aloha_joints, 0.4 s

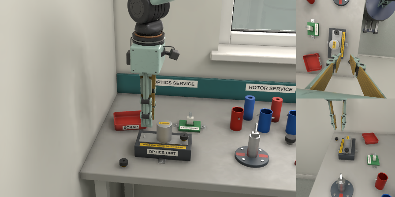R joints 37 44 91 0 44 -35, 712 -506 167, 1 0 -100, 4 100 0, 37. Torso joints 164. Base. Camera 572 499 745, 12 -88 -46, -99 -14 0
[0.640, 0.769, 1.590, 0.007, 0.776, -0.604, 0.21, 0.164, 0.000, 0.000, 0.000]

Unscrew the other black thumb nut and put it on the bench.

[0.708, 0.744, 1.651, -0.003, 0.746, -0.113, 0.21, 0.164, 0.000, 0.000, 0.000]
